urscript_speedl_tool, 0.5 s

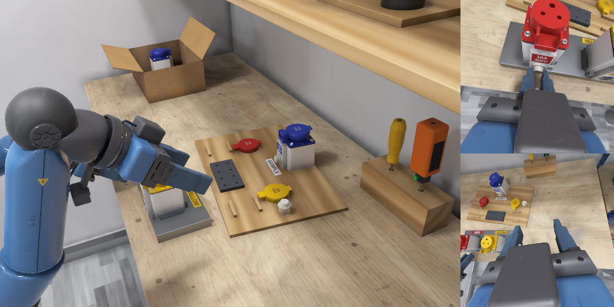R -86 353 511, 65 65 40, 52 0 -86, 65. L -305 574 839, 71 64 29, 38 0 -93, 18. Base. Camera 614, -4 54 84, 100 7 0

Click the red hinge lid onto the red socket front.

speedl(in_tool([0.000, 0.000, 0.000, 0.00, 0.00, 0.00]), a=5) # right
rq_move(78) # right
speedl(in_tool([0.000, 0.000, 0.001, 0.00, 0.00, 0.00]), a=5) # left
rq_move(55) # left
set_base([0.000, 0.000, 0.000])
